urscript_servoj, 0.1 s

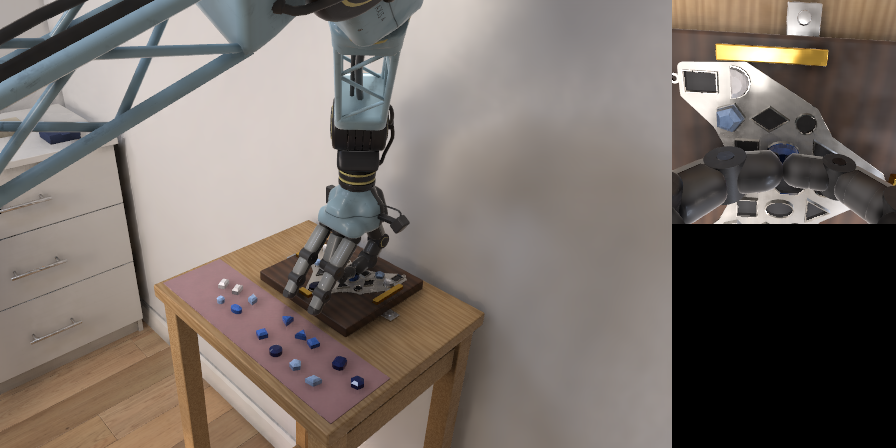R joints 21 62 40 87 -48 50 -137, 816 48 912, 1 -1 -100, -99 13 -1, 0, tips 0 -13 155, 30 119 162, 0 9 157, -30 119 162. Torso joints 613. Camera 155 -405 1449, 70 53 -48, 61 -79 3
servoj([0.3724, 1.0735, 0.6964, 1.5107, -0.8448, 0.8660, -2.3829])
rq_move(255)
set_thumb([0.000, -0.013, 0.155])
set_index([0.030, 0.119, 0.162])
set_middle([0.000, 0.009, 0.157])
set_ring([-0.030, 0.119, 0.162])
set_torso([0.613])

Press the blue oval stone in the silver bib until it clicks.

servoj([0.3679, 1.0910, 0.6898, 1.5028, -0.8483, 0.8610, -2.3837])
set_thumb([0.000, -0.013, 0.157])
set_index([0.030, 0.117, 0.164])
set_middle([0.000, 0.007, 0.159])
set_ring([-0.030, 0.117, 0.163])
set_torso([0.612])
